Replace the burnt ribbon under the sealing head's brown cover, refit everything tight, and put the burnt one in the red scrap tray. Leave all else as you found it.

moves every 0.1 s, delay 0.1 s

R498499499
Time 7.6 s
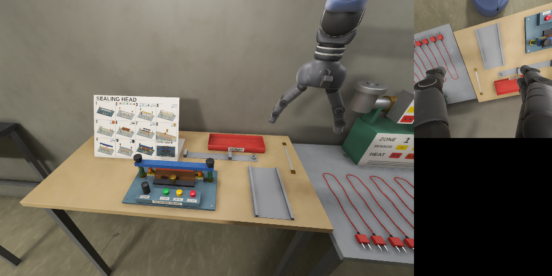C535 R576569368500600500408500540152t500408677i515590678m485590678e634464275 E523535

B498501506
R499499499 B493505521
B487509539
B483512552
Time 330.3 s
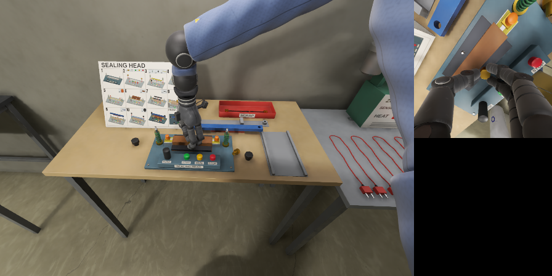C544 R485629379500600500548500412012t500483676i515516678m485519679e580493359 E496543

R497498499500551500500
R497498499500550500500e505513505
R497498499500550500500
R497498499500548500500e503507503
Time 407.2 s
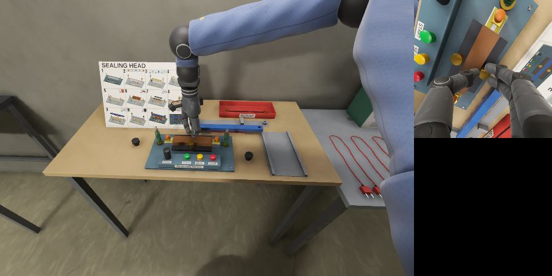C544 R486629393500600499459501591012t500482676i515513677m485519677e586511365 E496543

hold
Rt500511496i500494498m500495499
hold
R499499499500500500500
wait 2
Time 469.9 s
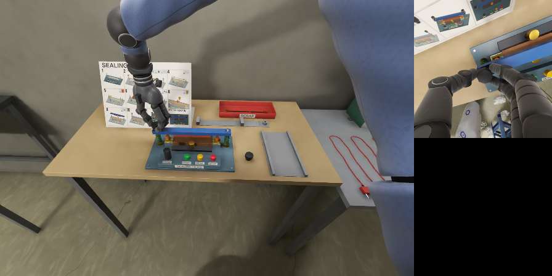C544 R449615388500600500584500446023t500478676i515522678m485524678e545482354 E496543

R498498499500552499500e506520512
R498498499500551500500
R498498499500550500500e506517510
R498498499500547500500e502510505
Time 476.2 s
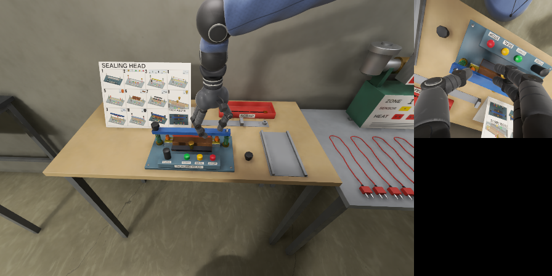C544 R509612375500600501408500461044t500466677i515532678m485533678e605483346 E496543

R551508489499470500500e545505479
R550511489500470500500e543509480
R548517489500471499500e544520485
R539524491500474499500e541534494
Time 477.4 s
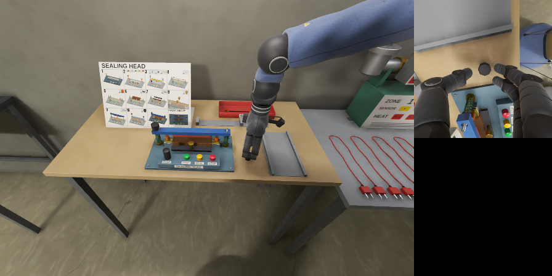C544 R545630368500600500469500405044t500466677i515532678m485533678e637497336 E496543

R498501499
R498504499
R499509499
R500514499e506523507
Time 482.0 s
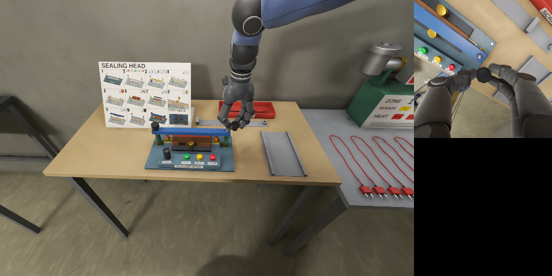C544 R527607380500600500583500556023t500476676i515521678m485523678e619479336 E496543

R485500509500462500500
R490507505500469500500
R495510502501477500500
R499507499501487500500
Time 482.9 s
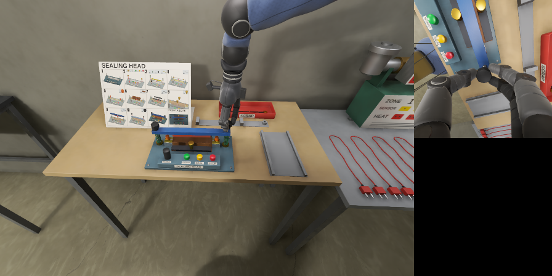C544 R522610383500600500539500592023t500476676i515521678m485523678e611477339 E496543

R499499499
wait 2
R498499500
R498501502
R498503501
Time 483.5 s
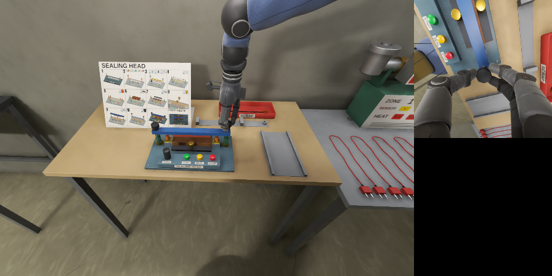C544 R521610384500600500539500592023t500476676i515521678m485523678e611477339 E496543

R499504500
R499505499
R499505498
R499504498
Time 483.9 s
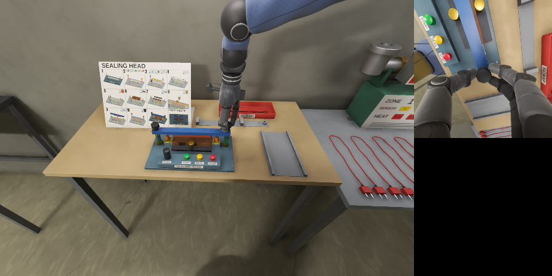C544 R521612384500600500539500592023t500476676i515521678m485523678e610478340 E496543

R499503499
hold
R499498499
R499499499
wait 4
R499499498500505500500
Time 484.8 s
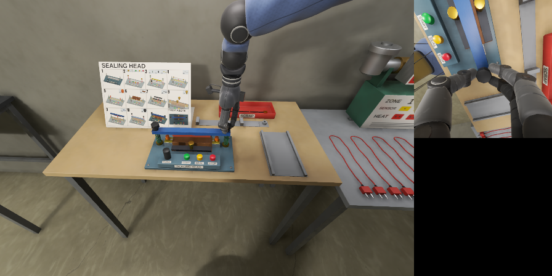C544 R521614384500600500539500592023t500476676i515521678m485523678e610479341 E496543

R499499498500511500500
R498499498500520500500
R498499498500530500500
R498499498500540500500e505510505
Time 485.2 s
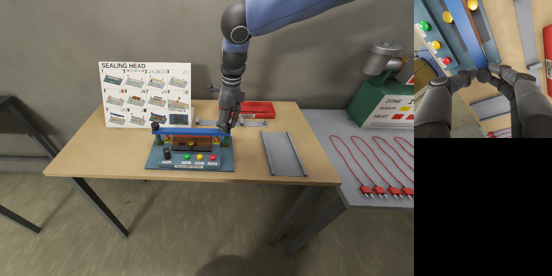C544 R521614384500600500553500585023t500477676i515521678m485523678e611480341 E496543

R498499499500547500500
R498499499500550500500
R498499499500551500500e505513505
R497499499499551500500
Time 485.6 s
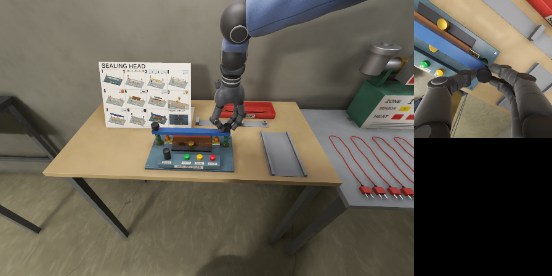C544 R521614384500600500593500537023t500477676i515521678m485523678e613485343 E496543

R497499499499551500500
R498499499500551500500e505512505
R498499499500551500500
R498499499500551500500
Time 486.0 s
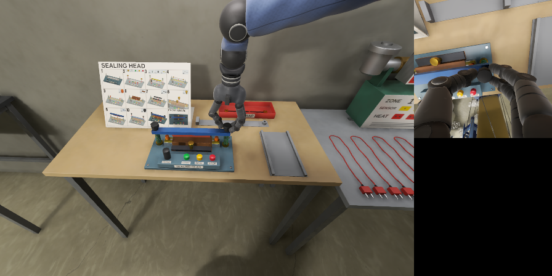C544 R521614385500600500594500465023t500477676i515521678m485523678e615489345 E496543

R498499500500551500500e505512504
R498499500500551500500
R498499499500551500500
R498499500500551500500e506512504
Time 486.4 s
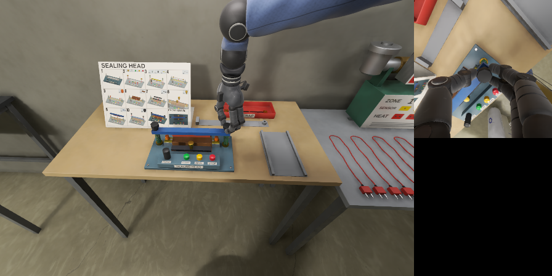C544 R522614385500600500546500411023t500477676i515521678m485523678e616493346 E496543

R498499500500551500500
R498499499500551500500e505511503
R498499499500551500500
R498499500501551500500e505511503
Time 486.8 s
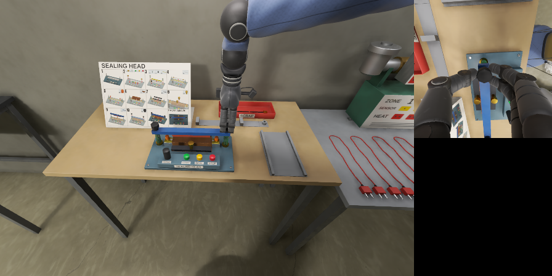C544 R522614385500600499474500403023t500477676i515521678m485523678e618497348 E496543

R498499500501551500500
R498499499500551500500e505510502
R498499500500552500500
R498499500500551500500e505510502
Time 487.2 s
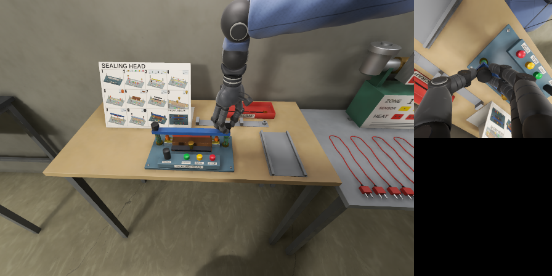C544 R522614385500600500416500445023t500477676i515521678m485523678e620501349 E496543

R498499499501550500500
R498499499501549500500e505509502
R499499500500549500500
R499499499500548500500e501499499
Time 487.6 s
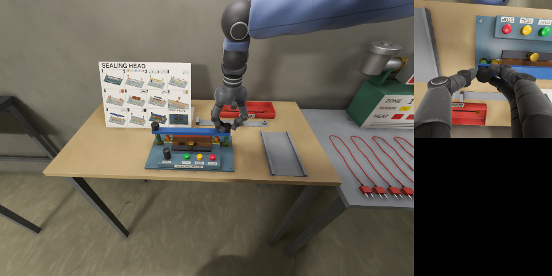C544 R522614384500600500401500514023t500476677i515521678m485522678e621504350 E496543

R498499499500548500500e498490496
R498499499500548500500
R498499499500546500500e500497499
R499499499500539500500e497488496
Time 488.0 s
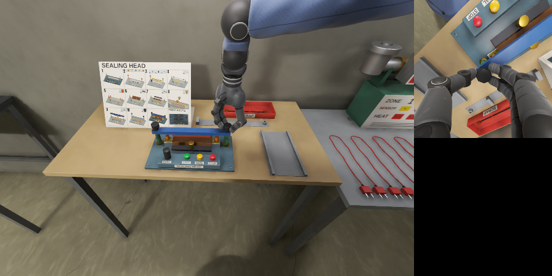C544 R522614384500600500433500574023t500476677i515521678m485522678e621502349 E496543

R499499499500531500500
R499499499500522500500e500496498
R499499499500513500500e498493498
R499499499501506500500
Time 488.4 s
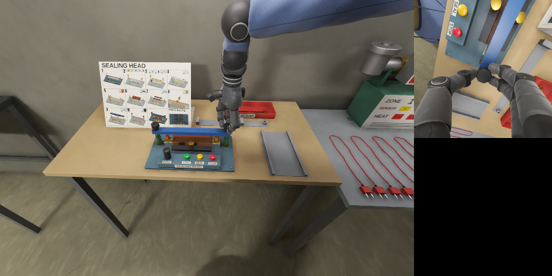C544 R522614384500600499474500597023t500476677i515521678m485522678e620499348 E496543

hold
hold
R500499499500498500500t500512496i500490497m500491498
R500499499500495500500t500505498i500496499m500496499
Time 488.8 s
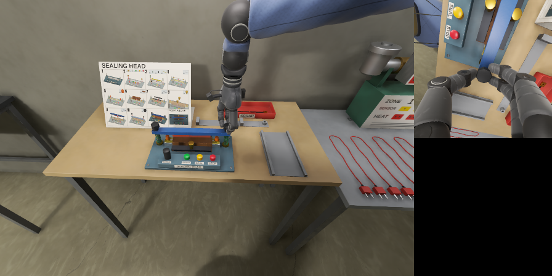C544 R522614384500600500479500598023t500477676i515521678m485522678e620497347 E496543

R500499499500487499500t500499500i500501500m500501500
R500499499500478499500t500498500i500502500m500502500e498496499
R500500499500466500500t500497500i500503500m500503500
R500499499500456500500t500497500i500503500m500504500e499494497
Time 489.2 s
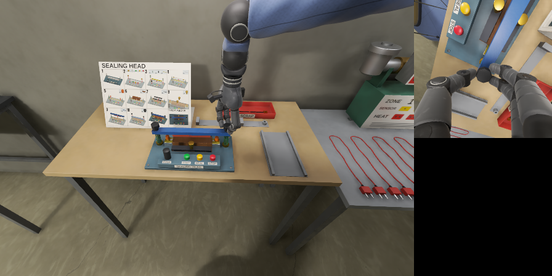C544 R522614384500600500462500593026t500475677i515523678m485524678e619496347 E496543

R500499500500451500500
R499498500500450500500m500501500e497491497
R499499500500450500500i500502500
R500499500501449500500e496491497
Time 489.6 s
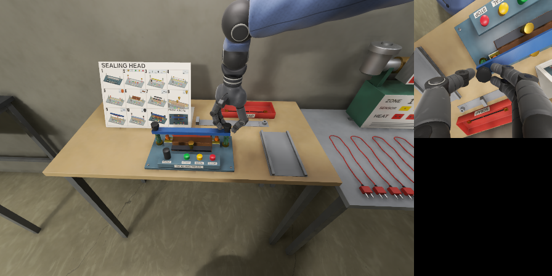C544 R522614384500600500413500549032t500472677i515525679m485527678e618493346 E496543

R499499500501450500500
R499498500500450500500e496492497
R499498500500450500500
R499499501500450500500e495492498
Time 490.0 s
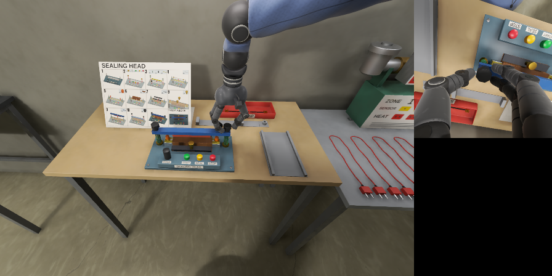C544 R522614385500600500403500477033t500472677i515527679m485527678e616489344 E496543

R498499500500450500500
R497498500501450500500e493490497
R498499499501450500500
R498498499500450500500e493491497
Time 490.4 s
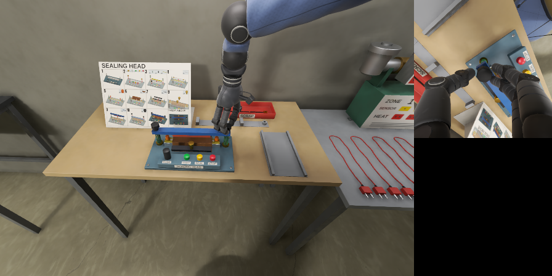C544 R522614385500600500442500418033t500472677i515527679m485527678e613485343 E496543

R498499499500450500500
R497498499500450500500e492490497
R498499498500449500500
R498498499501450500500e493489496
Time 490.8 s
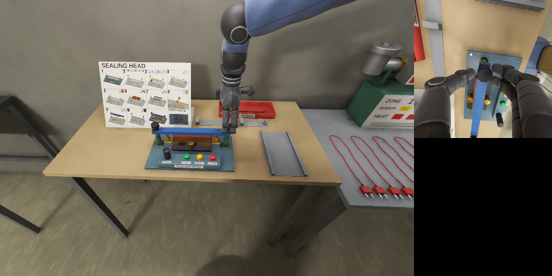C544 R522614385500600499512499401033t500472677i515527679m485527678e610480342 E496543

R498499498501450500500
R498499497500450500500e492490496
R498499497500450500500
R498498498500450500500e493490495
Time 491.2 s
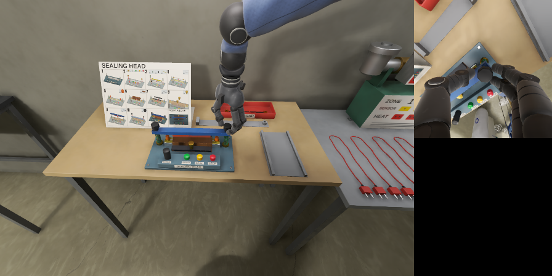C544 R521614385500600500575500434033t500472677i515527679m485527678e606475340 E496543

R499499498500450500500
R499498498500450500500e492489495
R500498497500450500500
R499498497500450501500e492489495
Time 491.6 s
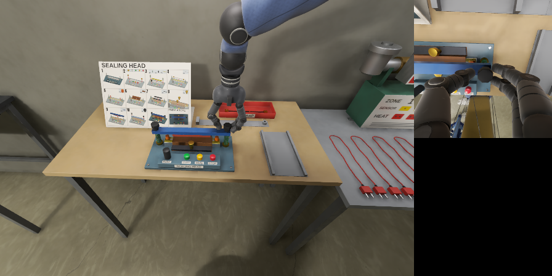C544 R521614384500600500600500501033t500472677i515528679m485527678e603470337 E496543

R500499498500450501500
R500499498500449500500
R500499498500453500500e497499499
R500498499500460500500e512513506
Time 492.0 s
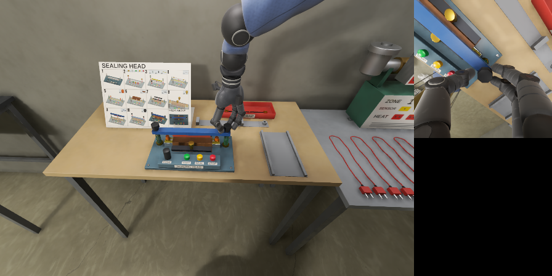C544 R521614384500600500574500568033t500472677i515528679m485527678e599465335 E496543

R500498499500470500500e523525512
R500499499500480500500e522527513
R500499499500488500500e514519509
hold
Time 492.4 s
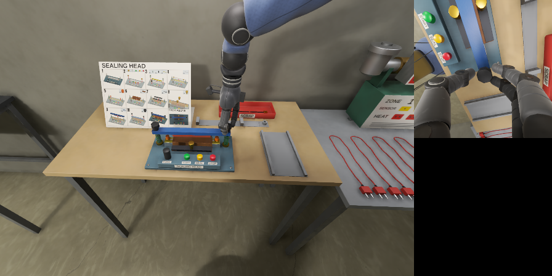C544 R522614384500600500536500593033t500472677i515528679m485527678e605472338 E496543

hold
hold
R499499499
Rt500505500i500494499m500495500
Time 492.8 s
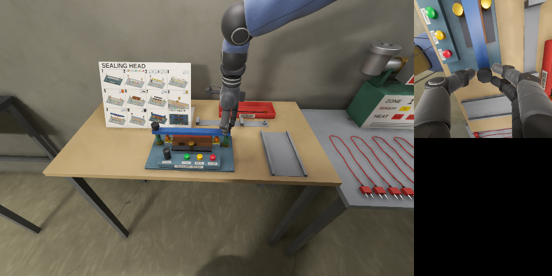C544 R522614384500600500531500595033t500472677i515528679m485527678e607474339 E496543

R499499499500501500500
R499499499500503500500t500505500i500494500m500495500
R499499498500505500500t500505500i500499500m500501500
R499499498501511500500t500504499i500497499m500496499
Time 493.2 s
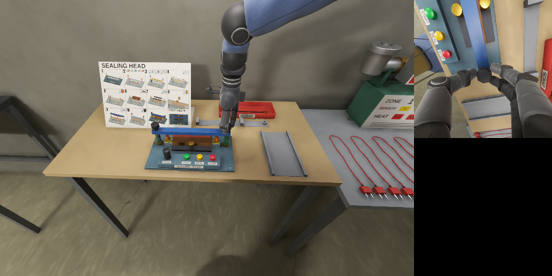C544 R522614384500600500533501594026t500476677i515524678m485525679e607474339 E496543

R498499499500520500500t500508496i500493497m500492497
R498499500500530500500t500508496i500492497m500490497
R498499500500540500500
R498498499500546499500t500509497i500492498e505511506
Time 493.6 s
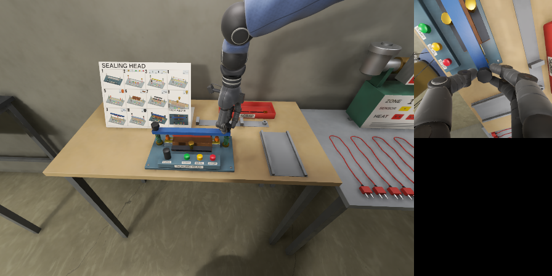C544 R521614384500600500558500582024t500477676i515523678m485524678e608476340 E496543

R498498499500548500500t500511496i500491497m500490497
R498498500500549500500t500512496e506512505
R498498500500549500500
R498498500500550500500t500511496
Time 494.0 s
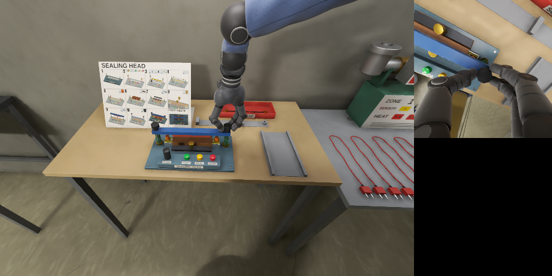C544 R521614384500600500596500526024t500477676i515523678m485524678e611481342 E496543

R498498500500550500500e506512505
R498498500500549500500
R498498499500549500500
R499498499500549500500e506512505
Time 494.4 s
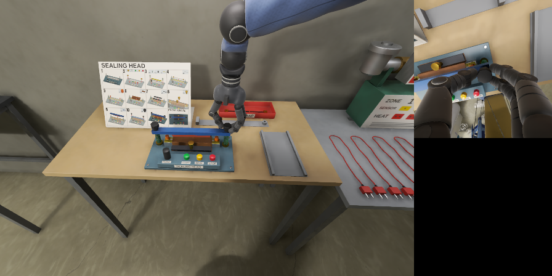C544 R521614385500600500590500456023t500478676i515523678m485524678e613485344 E496543

R499498500500550500500
R498498499500550500500e505511504
R499498499500549500500
R499498499500549500500
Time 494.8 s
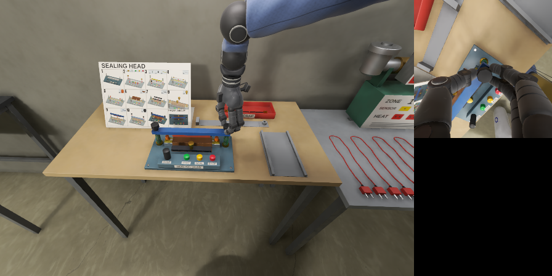C544 R522615385500600500538500408023t500478676i515523678m485524678e615490345 E496543

R499498499500549500500e505510503
R498498499500549500500
R498498499500549500500
R499498499500550500500e506512503
